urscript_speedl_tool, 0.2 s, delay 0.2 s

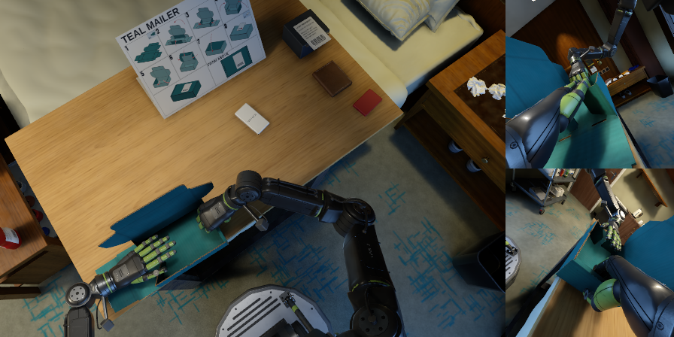R -105 1094 177, -10 100 2, -84 -7 -54, 4, tips 15 40 121, 21 58 124, 4 58 124, -12 60 120, -27 60 109. L -268 1123 59, 58 78 25, -62 62 -48, 29, tips 53 -105 74, 27 -143 97, 5 -154 102, -18 -145 98, -40 -122 85. Base. Camera 1125, 0 95 30, 100 -1 0

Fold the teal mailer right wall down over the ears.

speedl(in_tool([0.001, 0.002, -0.001, 0.00, 0.00, 0.00]), a=5) # right
rq_move(255) # right
set_thumb([0.000, 0.000, 0.000]) # right
set_index([0.000, 0.000, 0.000]) # right
set_middle([0.000, 0.000, 0.000]) # right
set_ring([0.000, 0.000, 0.000]) # right
set_little([-0.002, -0.007, -0.004]) # right
speedl(in_tool([0.000, 0.000, 0.000, 0.00, 0.00, 0.00]), a=5) # left
rq_move(178) # left
set_thumb([-0.006, 0.000, -0.005]) # left
set_index([0.000, 0.000, 0.000]) # left
set_middle([0.000, 0.000, 0.000]) # left
set_ring([0.000, 0.000, 0.000]) # left
set_little([0.001, 0.005, 0.007]) # left
set_base([0.000, 0.000, 0.00])
